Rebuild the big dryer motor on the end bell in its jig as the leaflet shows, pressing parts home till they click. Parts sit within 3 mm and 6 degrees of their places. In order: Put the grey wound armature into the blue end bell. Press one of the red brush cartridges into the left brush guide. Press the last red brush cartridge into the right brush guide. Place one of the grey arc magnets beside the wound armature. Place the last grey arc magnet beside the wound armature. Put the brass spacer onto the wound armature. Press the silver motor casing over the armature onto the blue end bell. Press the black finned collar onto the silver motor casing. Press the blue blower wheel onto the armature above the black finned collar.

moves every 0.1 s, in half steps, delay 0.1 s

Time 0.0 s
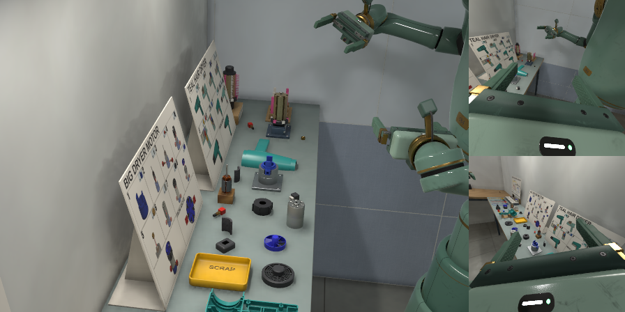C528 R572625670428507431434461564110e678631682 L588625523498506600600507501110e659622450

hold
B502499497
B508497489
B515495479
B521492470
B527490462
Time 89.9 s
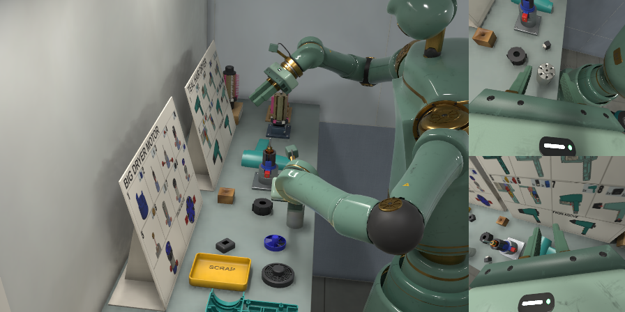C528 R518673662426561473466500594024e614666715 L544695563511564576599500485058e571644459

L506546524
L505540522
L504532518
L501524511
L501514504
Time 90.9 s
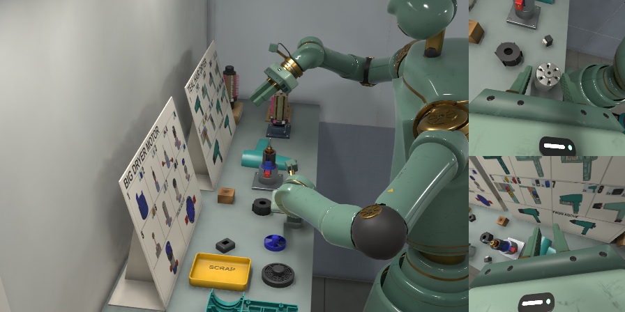C528 R518673662426561473466500594024e614666715 L545706569512564576599500484044e566650464

L502498501500500500490
L500498500500500500490
L501498498500500500490
hold
hold
hold
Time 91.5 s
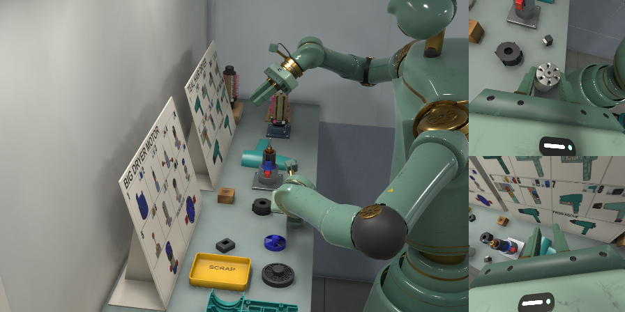C528 R518673662426561473466500594024e614666715 L545706569512564576599500484041e566650464

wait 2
L499478502
L498454508
L493442527e479478511
L487442550e457480530
L481442572
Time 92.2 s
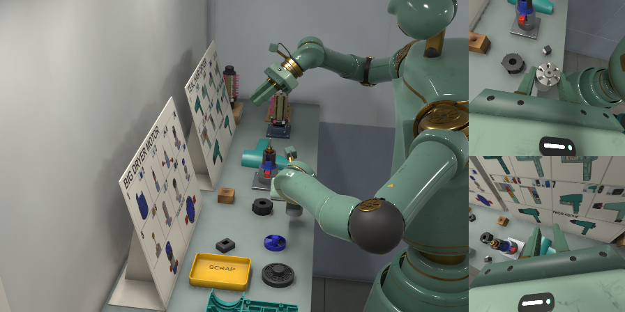C528 R519673662426561473466500594024e614666715 L544698573512564576599500484041e565648464

L477442581
L476442585
L475440587
L475440587
L475440587
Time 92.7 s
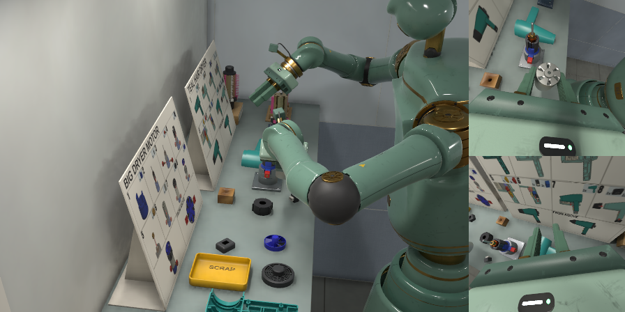C528 R518673662426561473466500594024e614666715 L538683594513564576599499484041e549644480

L476440585
L476442583
L478454575
L483472564e477478562
L489502541
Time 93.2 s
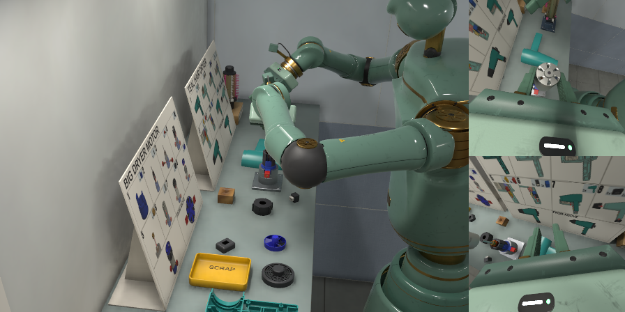C528 R518673662426561473466500594024e614666715 L532670615513564575599499484041e538637501

L494532521
L497546505
L498542499
L501526498
L502514499
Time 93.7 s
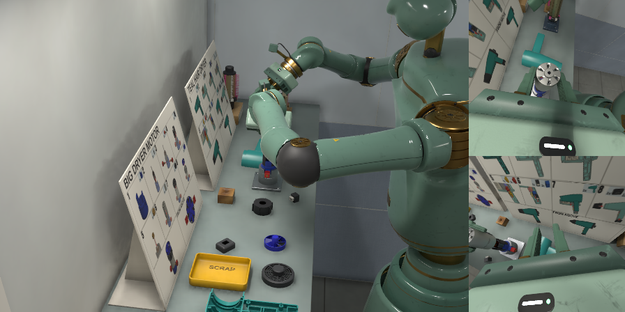C528 R518673662426561473466500594024e614666715 L531678620512564576599500484041e536640506

hold
hold
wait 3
L500500500
L498504499
L498508499502500501500
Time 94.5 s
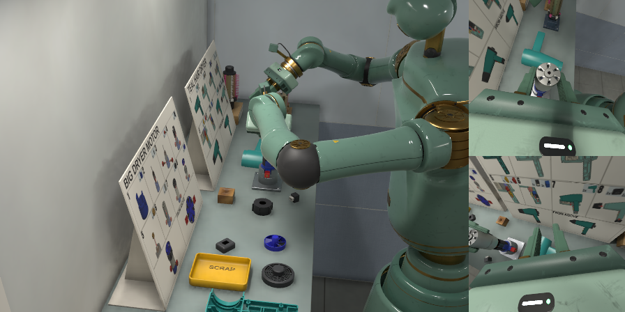C528 R518673662426561473466500594024e614666715 L531679620512564576599500484041e536641506

L501510498
L502510499
L502510501
L502510501
L501510498
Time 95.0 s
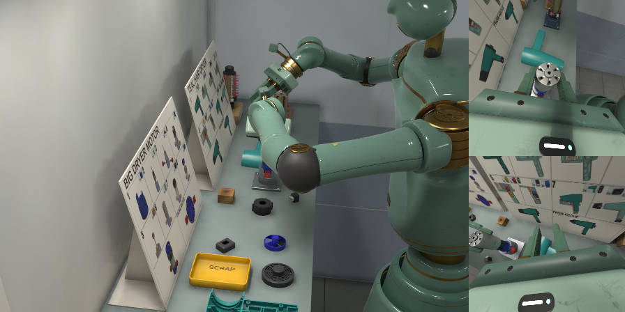C528 R518673662426561473466500594024e614666715 L530682620512563576599500484041e537643506

L501510498
L500510500
L500512500
L502510499
L502510499
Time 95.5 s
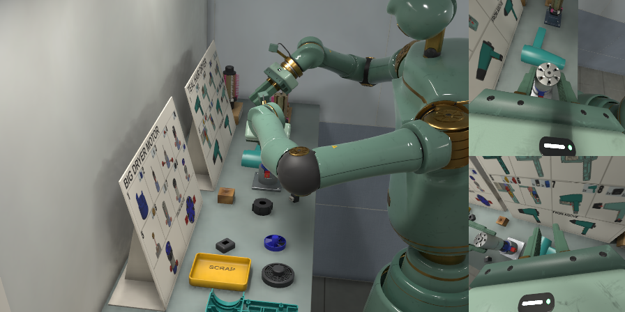C528 R518673662426561473466500594024e614666715 L530685620512563576599500484041e537645506

L500510500
L500510500
L501510498
L502510499
L501510498
